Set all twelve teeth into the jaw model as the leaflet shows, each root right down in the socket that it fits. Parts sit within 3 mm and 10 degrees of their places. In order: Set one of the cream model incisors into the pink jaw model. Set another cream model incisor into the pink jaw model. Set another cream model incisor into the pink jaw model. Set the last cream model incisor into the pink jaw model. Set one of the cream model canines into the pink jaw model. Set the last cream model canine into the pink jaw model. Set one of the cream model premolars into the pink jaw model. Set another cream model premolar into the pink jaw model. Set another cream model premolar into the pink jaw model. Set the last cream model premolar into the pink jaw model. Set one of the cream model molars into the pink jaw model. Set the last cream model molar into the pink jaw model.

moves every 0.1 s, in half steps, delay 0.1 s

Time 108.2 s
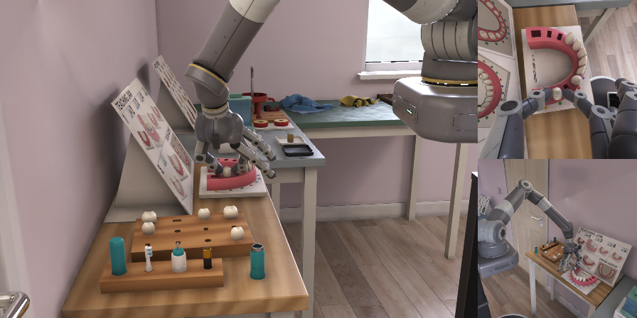C516 R489589543511588546599495486020t500477675i530609668m500520678r470611668e529467449

Rt500493501i500508495r500508494
Rt500493501i500509494m500503500r500511492
Rt500494501i500509493r500509493
R500500502t500494501i500507494r500505495
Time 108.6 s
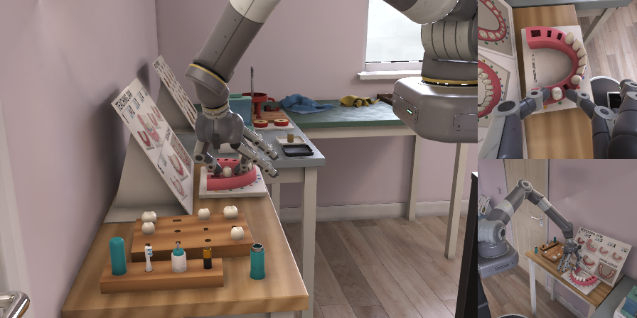C516 R489589543511588546599495486029t500473675i530617663m500526678r470619662e529467449

R500494502i500505496r500504497
R500486502r500505496
R500478496t500501500i500501499
R496472484t500503500r500501499
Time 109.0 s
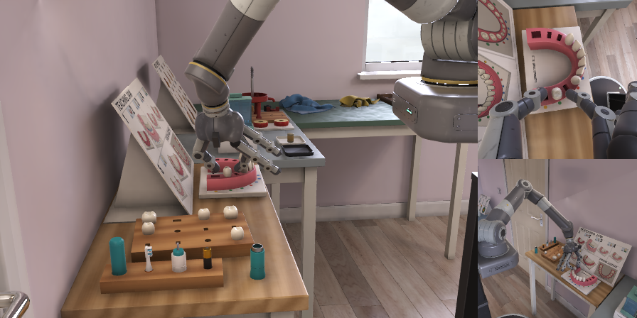C516 R489587543511588546599495486034t500468676i530625657m500526678r470623658e530466449

R492472465500496500500t500504500r500501499
R487476443500492500500
R485480423500490498500e539488459
R483486409500490498500e543494454
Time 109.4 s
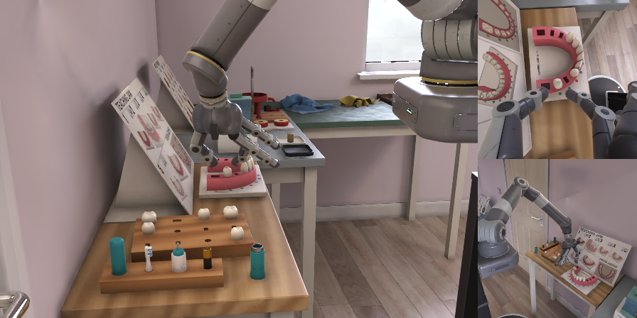C516 R487582535509588546599495489031t500471676i530624657m500526678r470623658e535463444

R480492402500488498500e544502450
R480498400502488500500e543506453
R480502400500488500500e539510457
R480506402500488498500e534514462
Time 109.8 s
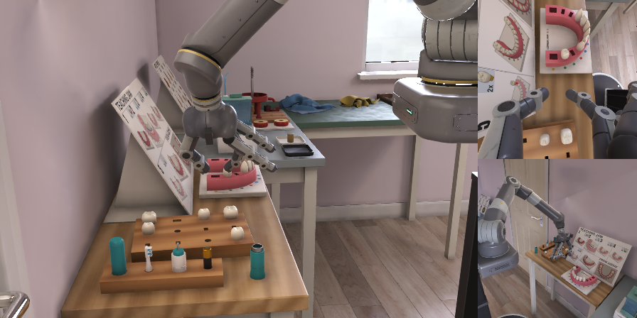C516 R483579514506588547600495498031t500472676i530624657m500526678r470623658e545463434

R481512408500488498500
R482520418500488500500
R486520435500492500500
R491514459498494500500
